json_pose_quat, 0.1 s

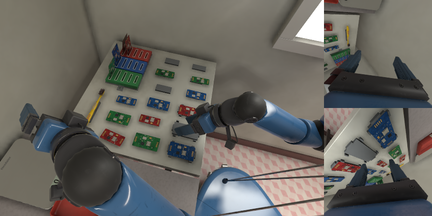R 435 -39 71, 59 19 -78, 9 95 30, 63. L 653 217 266, 85 -21 -48, 52 44 73, 94. Base. Camera 363 282 653, 25 -48 -84, -84 -54 6
{"right": {"position": [0.435, -0.039, 0.071], "rotation": [0.302, 0.093, 0.940, 0.132], "gripper": 0.063}, "left": {"position": [0.653, 0.217, 0.266], "rotation": [0.474, 0.496, 0.704, 0.183], "gripper": 0.094}, "base": [0.000, 0.000, 0.000]}

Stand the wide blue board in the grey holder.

{"right": {"position": [0.392, -0.008, 0.065], "rotation": [0.299, -0.069, 0.949, 0.078]}}
